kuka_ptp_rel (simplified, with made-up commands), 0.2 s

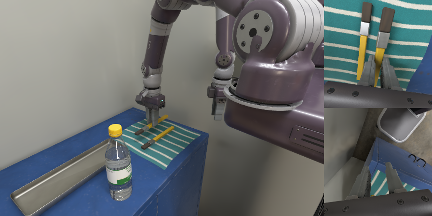R joints -22 32 35 120 0 -7 -24, 290 -98 104, 0 0 -100, -71 70 0, 33. L joints -15 57 22 78 0 24 -68, 480 77 61, -1 0 -100, 99 13 -1, 17. Torso joints 914. Base. Camera -47 555 456, 64 -64 -42, -70 -71 2

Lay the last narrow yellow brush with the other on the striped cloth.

L: PTP_REL {A1 -2.49, A2 1.10, A3 -0.74, A4 -1.58, A5 -0.37, A6 1.36, A7 1.15}
L: GRIP(0.0)
SET_base({forward 1.6, left 4.4, turn_left 1.77})
